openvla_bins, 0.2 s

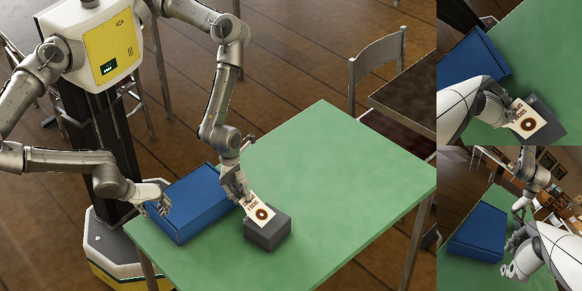R -204 204 1776, 8 72 69, 92 -32 23, 29, tips 15 28 134, 25 73 136, 7 74 135, -11 74 131. L 94 176 1869, 51 86 0, 44 -26 -86, 0, tips 18 -45 134, 24 -57 135, 7 -57 135, -11 -53 131. Base. Camera 1536, -8 -72 -69

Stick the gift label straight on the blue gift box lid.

131 127 132 128 129 129 72 128 128 128 128 128 128 128 128 128 128 128 128 117 110 119 128 128 128 0 128 128 128 128 128 128 128 129 128 128 129 128 128 128 128
